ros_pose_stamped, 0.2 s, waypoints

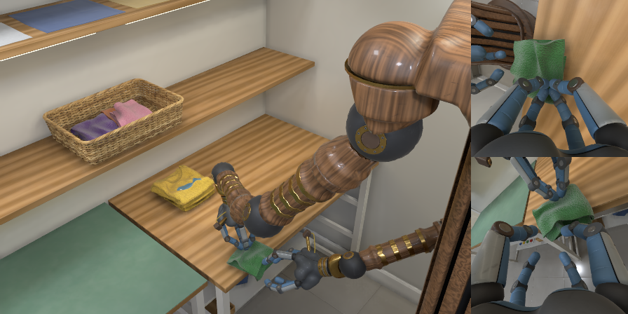R 453 81 29, 83 32 -45, -38 -27 -88, 70, tips 0 -45 179, 44 0 179, 0 45 179, -45 0 179. L 609 58 34, -31 -1 -95, 47 87 -16, 7, tips 0 13 179, 13 0 179, 0 -14 179, -11 -1 178. Base. Camera -221 910 1196, 59 -59 -55, -72 -70 -3
right_pose: {position: {x: 0.4526, y: 0.0808, z: 0.0292}, orientation: {x: -0.730, y: 0.440, z: -0.322, w: 0.411}}
right_gripper: {position: 0.0703}
right_thumb: {thumb_x: 0.0000, thumb_y: -0.0451, thumb_z: 0.1793}
right_index: {index_x: 0.0445, index_y: 0.0002, index_z: 0.1792}
right_middle: {middle_x: 0.0004, middle_y: 0.0448, middle_z: 0.1787}
right_ring: {ring_x: -0.0447, ring_y: 0.0001, ring_z: 0.1788}
left_pose: {position: {x: 0.6086, y: 0.0579, z: 0.0335}, orientation: {x: -0.251, y: -0.955, z: 0.044, w: 0.151}}
left_gripper: {position: 0.0070}
left_thumb: {thumb_x: 0.0000, thumb_y: 0.0126, thumb_z: 0.1789}
left_index: {index_x: 0.0128, index_y: -0.0004, index_z: 0.1789}
left_middle: {middle_x: 0.0005, middle_y: -0.0140, middle_z: 0.1788}
left_ring: {ring_x: -0.0111, ring_y: -0.0005, ring_z: 0.1783}
base: {forward: 0.0000, left: 0.0000, turn_left: 0.000}

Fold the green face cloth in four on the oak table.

right_pose: {position: {x: 0.4529, y: 0.0782, z: 0.0249}, orientation: {x: -0.702, y: 0.482, z: -0.306, w: 0.427}}
right_gripper: {position: 0.0701}
right_thumb: {thumb_x: 0.0000, thumb_y: -0.0452, thumb_z: 0.1793}
right_index: {index_x: 0.0446, index_y: 0.0002, index_z: 0.1791}
right_middle: {middle_x: 0.0004, middle_y: 0.0449, middle_z: 0.1786}
right_ring: {ring_x: -0.0449, ring_y: 0.0001, ring_z: 0.1788}
left_pose: {position: {x: 0.6109, y: 0.0581, z: 0.0324}, orientation: {x: -0.248, y: -0.956, z: 0.042, w: 0.152}}
left_gripper: {position: 0.0049}
left_thumb: {thumb_x: 0.0000, thumb_y: 0.0131, thumb_z: 0.1782}
left_index: {index_x: 0.0126, index_y: -0.0004, index_z: 0.1788}
left_middle: {middle_x: 0.0003, middle_y: -0.0126, middle_z: 0.1780}
left_ring: {ring_x: -0.0113, ring_y: 0.0000, ring_z: 0.1786}
base: {forward: 0.0001, left: 0.0000, turn_left: 0.000}
